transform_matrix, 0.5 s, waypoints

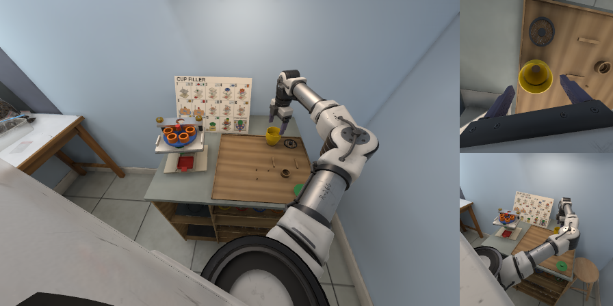R 888 75 928, 0 0 -100, -73 -68 0, 92. Base. Camera 242 33 1400, 61 28 -74, 41 -91 0
matrix: 0.681 -0.733 0.000 0.888 -0.732 -0.681 -0.003 0.075 0.002 0.002 -1.000 0.928; gripper: 0.092
base: 0.000 0.000 0.000

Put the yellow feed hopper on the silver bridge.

matrix: 0.681 -0.733 0.007 0.889 -0.733 -0.680 0.007 0.076 -0.001 -0.009 -1.000 0.880
